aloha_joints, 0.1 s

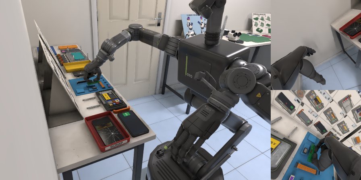R joints 123 80 -117 116 -118 58 -128, 500 -391 835, 1 -1 -100, 99 -14 1, 0, tips 18 36 106, 20 55 108, 7 45 62, -10 42 56, -22 42 51. L joints 69 68 -32 127 68 -96 46, 453 301 939, 0 0 -100, -100 0 0, 96, tips 15 12 123, 21 -106 124, 4 -106 125, -13 -107 122, -28 -104 102. Torso joints 171. Base. Camera 815 553 1341, -47 -73 -49, -85 52 6
[1.197, 1.183, -0.558, 2.224, 1.189, -1.667, 0.812, 1.00, 0.015, 0.012, 0.123, 0.021, -0.106, 0.124, 0.004, -0.106, 0.125, -0.013, -0.107, 0.122, -0.028, -0.104, 0.102, 2.143, 1.401, -2.038, 2.019, -2.056, 1.020, -2.235, 0.00, 0.018, 0.036, 0.106, 0.020, 0.055, 0.108, 0.007, 0.045, 0.062, -0.010, 0.042, 0.056, -0.022, 0.042, 0.051, 0.171, 0.000, 0.000, 0.000]

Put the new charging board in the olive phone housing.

[1.195, 1.183, -0.559, 2.224, 1.188, -1.666, 0.812, 1.00, 0.015, 0.012, 0.123, 0.021, -0.106, 0.124, 0.004, -0.106, 0.125, -0.013, -0.107, 0.122, -0.028, -0.104, 0.102, 2.184, 1.349, -2.085, 2.150, -2.121, 1.083, -2.045, 0.00, 0.018, 0.043, 0.102, 0.020, 0.047, 0.104, 0.007, 0.045, 0.062, -0.010, 0.042, 0.056, -0.021, 0.041, 0.052, 0.171, 0.000, 0.000, 0.000]
